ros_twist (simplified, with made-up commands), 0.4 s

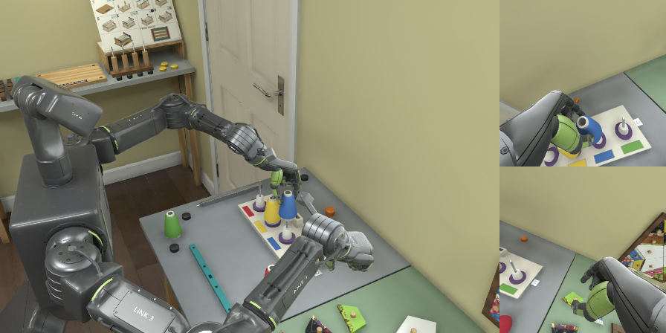R 595 -236 194, -4 31 -95, 99 13 1, 23, tips 15 20 124, 15 73 125, 7 43 74, -10 40 66, -22 39 59. L 575 62 168, 6 -27 -96, -96 -26 2, 20, tips 15 -22 124, 15 -68 125, 7 -45 63, -10 -43 56, -22 -42 51. Base. Camera 196 -945 978, 22 81 -55, 96 -28 -3

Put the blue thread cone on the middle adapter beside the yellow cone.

right_twist: {linear: {x: 0.000, y: 0.000, z: 0.000}, angular: {x: 0.00, y: 0.00, z: 0.00}}
right_gripper: {position: 0.024}
right_thumb: {thumb_x: 0.000, thumb_y: 0.000, thumb_z: 0.000}
right_index: {index_x: 0.000, index_y: 0.000, index_z: 0.000}
right_middle: {middle_x: 0.000, middle_y: 0.000, middle_z: 0.000}
right_ring: {ring_x: 0.000, ring_y: 0.000, ring_z: 0.000}
right_little: {little_x: 0.000, little_y: 0.000, little_z: 0.000}
left_twist: {linear: {x: -0.001, y: 0.002, z: -0.122}, angular: {x: 0.00, y: 0.00, z: 0.00}}
left_gripper: {position: 0.005}
left_thumb: {thumb_x: 0.000, thumb_y: 0.000, thumb_z: 0.000}
left_index: {index_x: 0.000, index_y: 0.000, index_z: 0.000}
left_middle: {middle_x: 0.000, middle_y: 0.000, middle_z: 0.000}
left_ring: {ring_x: 0.000, ring_y: 0.000, ring_z: 0.000}
left_little: {little_x: 0.000, little_y: 0.000, little_z: 0.000}
cmd_vel: {linear: {x: 0.000, y: 0.000}, angular: {z: 0.000}}
